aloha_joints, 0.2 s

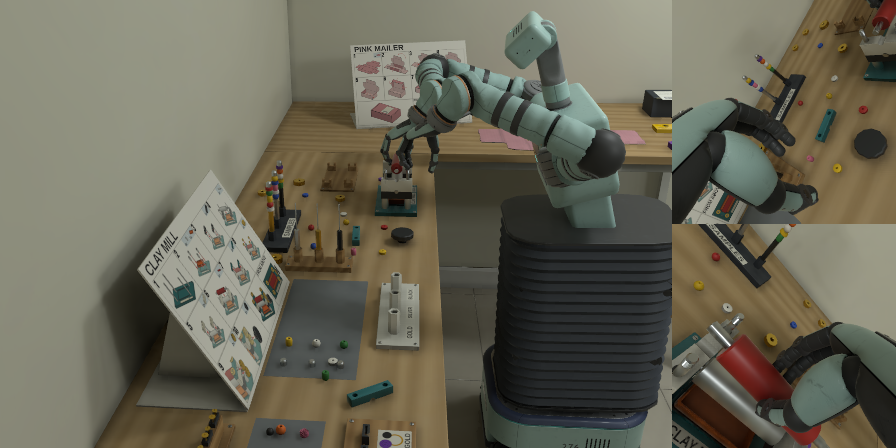R joints 119 36 -74 106 107 -114 133, 509 45 121, 0 0 -100, 100 -1 0, 24, tips 13 22 104, 20 58 105, 5 58 105. L joints 83 119 -41 113 144 -81 25, 455 362 226, -1 0 -100, -90 43 1, 40, tips 13 -13 105, 20 -65 105, 5 -65 105. Torso joints 128. Base. Camera 472 1831 783, 10 -90 -43, -99 -10 -2
[1.443, 2.070, -0.714, 1.975, 2.505, -1.414, 0.430, 0.50, 0.013, -0.013, 0.105, 0.020, -0.065, 0.105, 0.005, -0.065, 0.105, 2.081, 0.631, -1.287, 1.846, 1.873, -1.996, 2.321, 0.29, 0.013, 0.022, 0.104, 0.020, 0.058, 0.105, 0.005, 0.058, 0.105, 0.128, 0.000, 0.000, 0.000]

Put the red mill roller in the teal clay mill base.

[1.443, 2.069, -0.715, 1.974, 2.504, -1.413, 0.430, 0.50, 0.013, -0.012, 0.105, 0.021, -0.065, 0.105, 0.005, -0.065, 0.105, 2.079, 0.632, -1.285, 1.843, 1.872, -1.995, 2.315, 0.11, 0.016, 0.050, 0.093, 0.019, 0.044, 0.101, 0.004, 0.044, 0.100, 0.128, 0.000, 0.000, 0.000]
